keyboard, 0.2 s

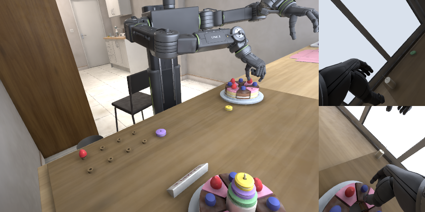R 390 268 721, 4 100 5, 78 0 -63, 18, tips 12 18 104, 12 61 105, 5 37 61, -8 33 53, -18 33 49. L 542 98 700, 15 93 -34, -38 37 85, 60, tips 13 -3 105, 17 -76 105, 4 -75 105, -10 -76 102, -23 -77 91. Base. Camera 369, -5 44 90, 99 11 0

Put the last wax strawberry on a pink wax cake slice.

R> a36 r10 s18 middle 0 0 1
